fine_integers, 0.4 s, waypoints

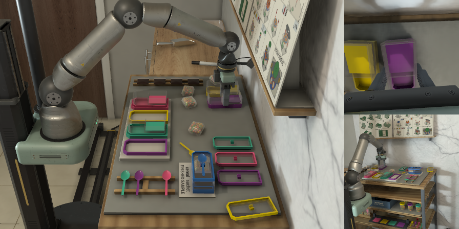R 642 92 39, 0 0 -100, 6 -100 0, 57. Base. Camera 458 -1236 799, -1 85 -53, 100 1 0
64215,9177,3916,31394,882,2,5659,0,0,0

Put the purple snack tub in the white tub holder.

64349,9179,7323,31398,880,20,5465,0,0,0
